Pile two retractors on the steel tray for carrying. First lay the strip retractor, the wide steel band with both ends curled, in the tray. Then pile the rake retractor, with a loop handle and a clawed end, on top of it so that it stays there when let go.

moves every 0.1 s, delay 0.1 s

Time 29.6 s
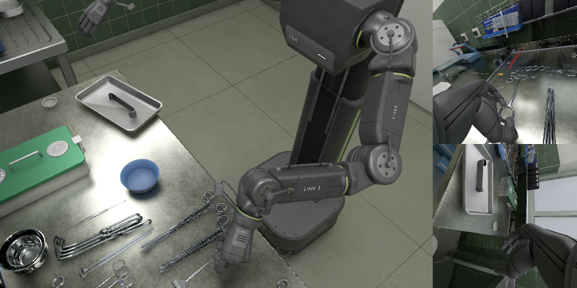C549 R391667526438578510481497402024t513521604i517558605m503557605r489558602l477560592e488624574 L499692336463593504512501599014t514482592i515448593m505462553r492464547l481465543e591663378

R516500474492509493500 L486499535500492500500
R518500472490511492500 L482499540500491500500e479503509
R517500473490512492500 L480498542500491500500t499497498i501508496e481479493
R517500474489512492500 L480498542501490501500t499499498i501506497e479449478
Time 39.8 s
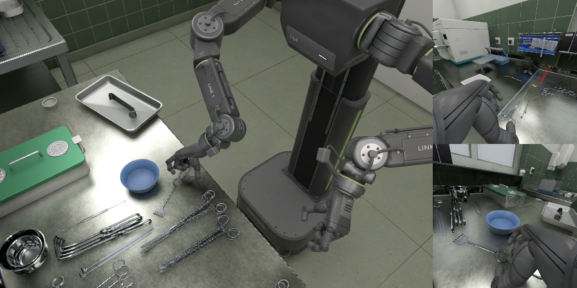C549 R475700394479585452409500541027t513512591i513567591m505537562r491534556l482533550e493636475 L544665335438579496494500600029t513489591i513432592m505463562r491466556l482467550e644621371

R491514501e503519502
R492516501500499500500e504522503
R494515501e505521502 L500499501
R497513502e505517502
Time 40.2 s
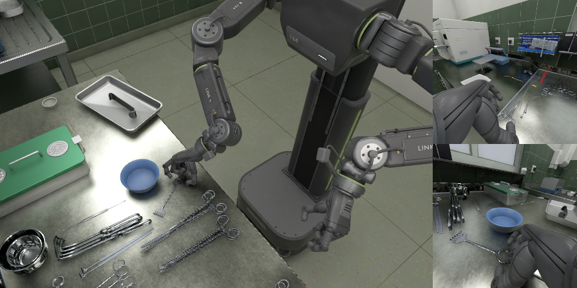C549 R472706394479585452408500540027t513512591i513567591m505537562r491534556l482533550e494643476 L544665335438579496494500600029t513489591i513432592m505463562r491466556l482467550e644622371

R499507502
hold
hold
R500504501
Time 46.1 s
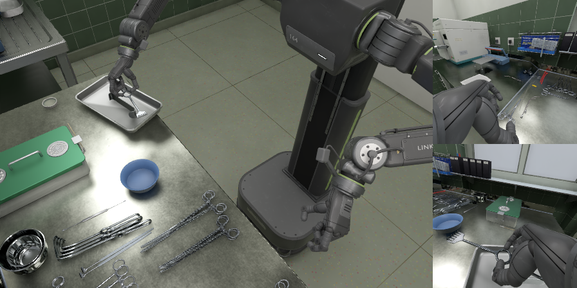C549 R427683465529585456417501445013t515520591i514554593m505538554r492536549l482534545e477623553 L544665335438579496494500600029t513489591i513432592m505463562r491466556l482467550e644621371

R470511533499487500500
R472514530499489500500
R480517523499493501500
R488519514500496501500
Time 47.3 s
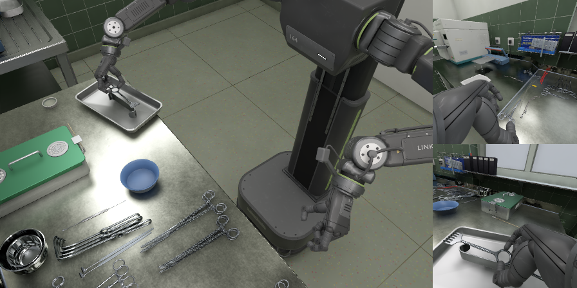C549 R415692477535585461426500433014t513519591i515553592m505537556r492535550l482534545e476634549 L544665335438579496494501600029t513489591i513432592m505463562r491466556l482467550e644621371

R502499499
hold
hold
hold
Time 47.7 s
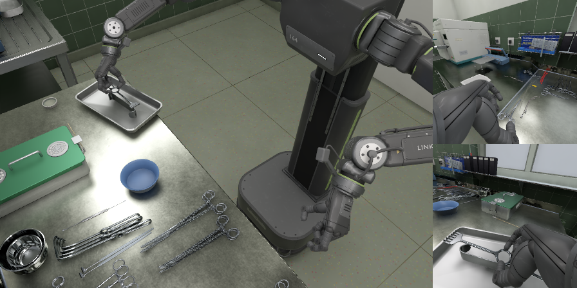C549 R416692477535585461426500433014t514519591i515554592m505537556r492535550l482534545e476634549 L544665335438579496494501600029t513489591i513432592m505463562r491466556l482467550e644621371

R501504500
R501509499
R501512499
R500511499
R500510500500501500500
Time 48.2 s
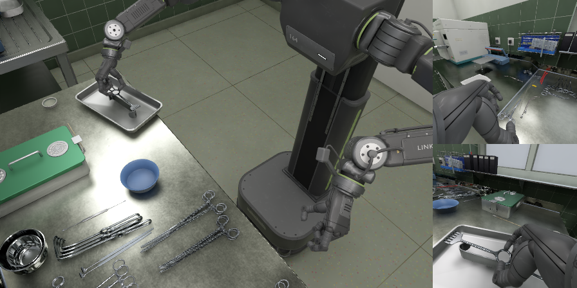C549 R415695476536585461426500433014t514519591i515554592m505537556r492535550l482534545e476636547 L544665335438579496494501600029t513489591i513432592m505463562r491466556l482467550e644621371

R501509500
hold
hold
R501500501t501502499m500500501
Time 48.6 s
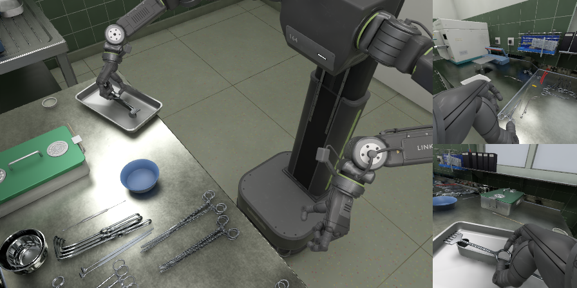C549 R415698476535585460425500434014t514519591i515554592m505537556r492535550l482534545e476638547 L544665335438579496494501600029t513489591i513432592m505463562r491466556l482467550e644621371

hold
hold
Rt500501499i500497499
Ri500499500
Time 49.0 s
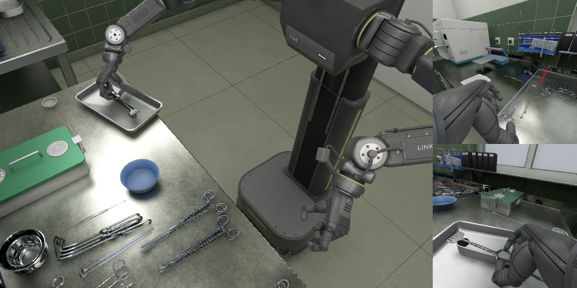C549 R415698476535585461425500434013t515519591i515554592m505537557r492535550l482534546e476638546 L544665335438579496494501600029t513489591i513432592m505463562r491466556l482467550e644621371

Rt499499500i500501500
Rt499498500
Rt499497500i500502500
Rt500497500i500503500
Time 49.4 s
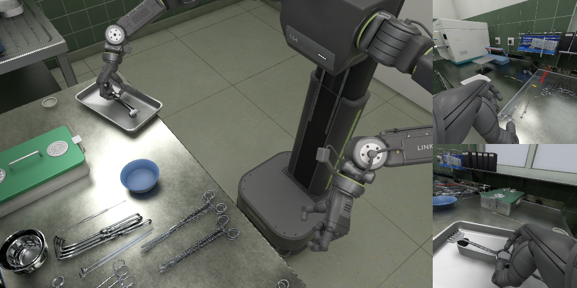C549 R415698476535585461425500434016t514517591i515555592m505537557r492535550l482534546e476638546 L544665335438579496494501600029t513489591i513432592m505463562r491466556l482467550e644621371

Rt499493500i499511500m500500502r500500502l500500501
Rt497493500i498512499m500500504r500498503l500499503
Rt499496500m500500504l500499503
Ri499504500m500500503r500499503l500499502
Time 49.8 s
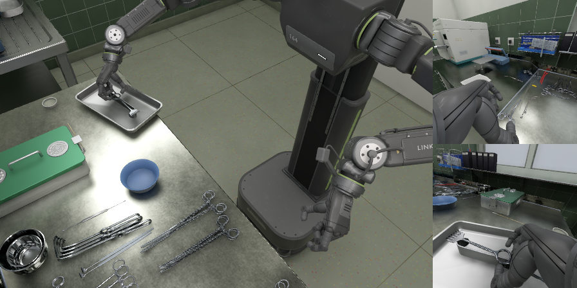C549 R415698476535585461425500434028t512510591i513565591m505537560r492534552l482533547e476638546 L544665335438579496494501600029t513489591i513432592m505463562r491466556l482467550e644621371

R501498501l500500501
R501494501l500500501e498494499
R501488501l500500501
R501479500r500500501
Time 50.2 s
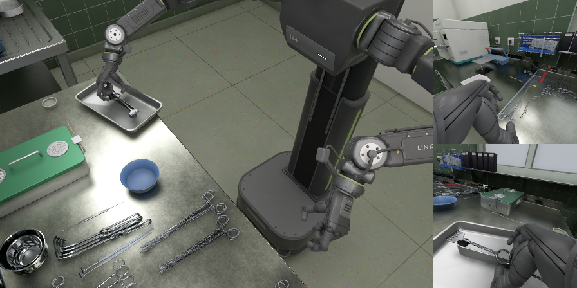C549 R415696476535585461425500434029t513510591i513568592m505537562r492533555l482533549e476636547 L544665335438579496494500600029t513489591i513432592m505463562r491466556l482467550e644622371

R502472501
R506463506
R511456513
R520455524
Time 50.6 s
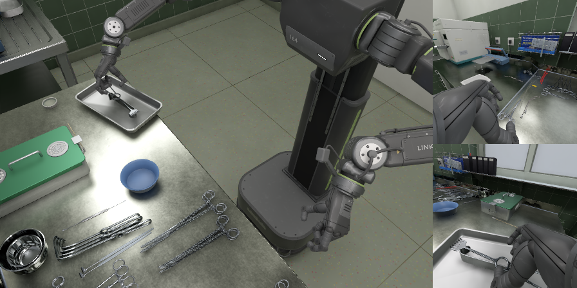C549 R417685477535585461425500434029t513510591i513568592m505537562r492533555l482533550e477630552 L544665335438579496494500600029t513489591i513432592m505463562r491466556l482467550e644622371

R528459533
R534463540
R536465541
R534468539
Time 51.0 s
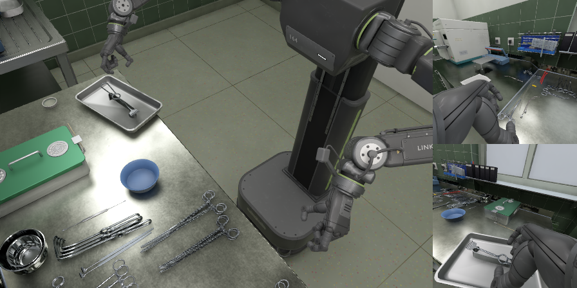C549 R425673488535585460425500434029t513510591i513568592m505537562r492533556l482533550e486624570 L544665335438579496494501600029t513489591i513432592m505463562r491466556l482467550e644622371

R530472534
R523478527
R517484519
R510490511
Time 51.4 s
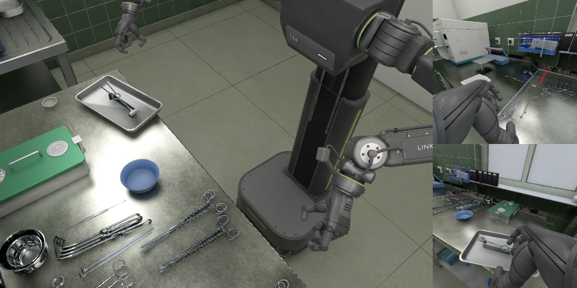C549 R435663499535585460425500434029t513510591i513568592m505537562r492533556l482533550e494623580 L544665335438579496494501600029t513489591i513432592m505463562r491466556l482467550e644622371

R505496505
hold
hold
hold
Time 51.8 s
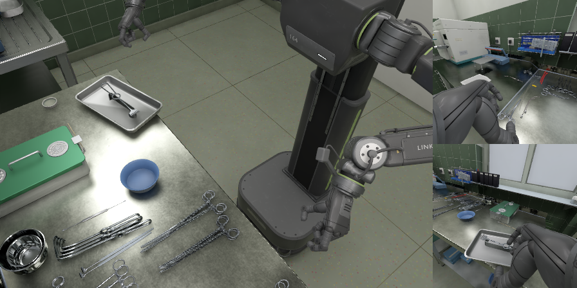C549 R436663501535585460425500434029t513510591i513568592m505537562r492533556l482533550e495623581 L544665335438579496494501600029t513489591i513432592m505463562r491466556l482467550e644622371

hold
hold
hold
hold
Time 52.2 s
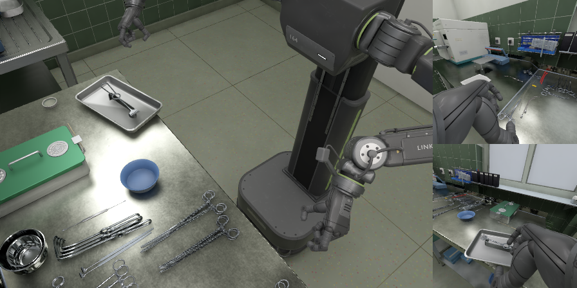C549 R436663501535585461425500434029t513510591i513568592m505537562r492533556l482533550e495623581 L544665335438579496494501600029t513489591i513432592m505463562r491466556l482467550e644622371

hold
hold
hold
hold
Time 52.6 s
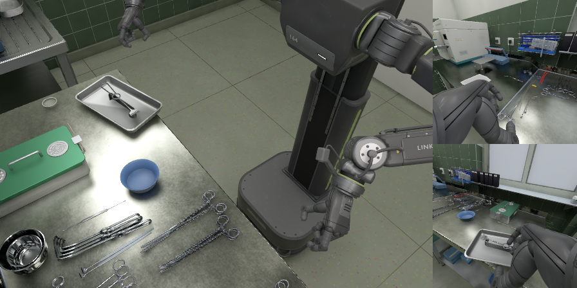C549 R436663501535585461425500434029t513510591i513568592m505537562r492533556l482533550e495623581 L544665335438579496494501600029t513489591i513432592m505463562r491466556l482467550e644622371

done
